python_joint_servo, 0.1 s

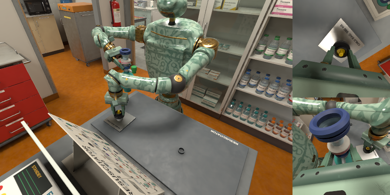R joints 99 61 -86 123 -64 51 -58, 404 -77 265, -3 86 -51, 100 4 1, 45. L joints 81 2 -71 62 107 -120 -51, 560 8 73, -1 0 -100, 55 -84 -1, 41. Torso joints 288. Base. Camera 925 489 625, -62 -49 -61, -63 77 2
right.servo_j([1.736, 1.059, -1.494, 2.152, -1.111, 0.895, -1.015])
right.gripper.move(0.045)
left.servo_j([1.415, 0.043, -1.235, 1.084, 1.861, -2.099, -0.886])
left.gripper.move(0.041)
torso.move(0.288)
base.move(0.000, 0.000, 0.000)

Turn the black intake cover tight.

right.servo_j([1.734, 1.055, -1.491, 2.138, -1.103, 0.904, -1.029])
right.gripper.move(0.039)
left.servo_j([1.392, 0.025, -1.245, 1.038, 1.821, -2.060, -0.866])
torso.move(0.287)
